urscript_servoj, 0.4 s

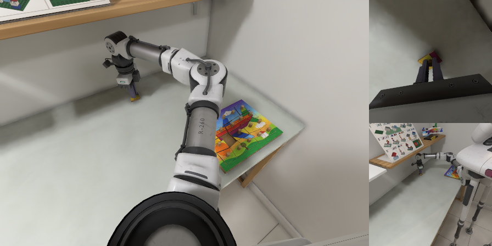R joints 28 98 -93 76 99 -89 -26, 839 111 26, 0 0 -100, 96 -26 0, 11. Torso joints 481. Base. Camera 245 -14 507, 62 -11 -77, -18 -98 0
servoj([0.4811, 1.7167, -1.6281, 1.3277, 1.7246, -1.5520, -0.4622])
rq_move(230)
set_torso([0.481])
set_base([0.000, 0.000, 0.0000])

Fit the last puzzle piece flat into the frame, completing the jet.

servoj([0.5687, 1.7846, -1.5872, 1.4220, 1.7813, -1.5863, -0.4593])
rq_move(255)
set_torso([0.480])
